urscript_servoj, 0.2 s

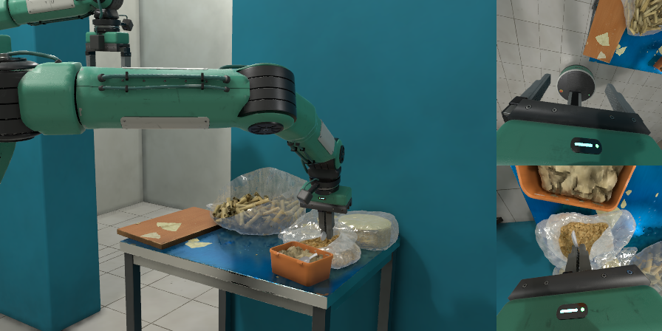R joints 93 54 -119 68 -79 52 5, 715 -510 808, 25 4 -97, -12 99 1, 3. L joints 113 23 -91 90 -69 98 -112, 575 56 1147, 0 0 -100, 0 -100 0, 110. Torso joints 592. Camera -469 -1044 1237, 82 53 -20, 54 -84 2
servoj([1.6270, 0.9421, -2.0735, 1.1894, -1.3772, 0.9003, 0.0856]) # right
rq_move(249) # right
servoj([1.9762, 0.4059, -1.5910, 1.5689, -1.1984, 1.7078, -1.9564]) # left
rq_move(0) # left
set_torso([0.592])

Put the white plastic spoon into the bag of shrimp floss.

servoj([1.6000, 0.9306, -2.0606, 1.1662, -1.3745, 0.8540, 0.0759]) # right
rq_move(241) # right
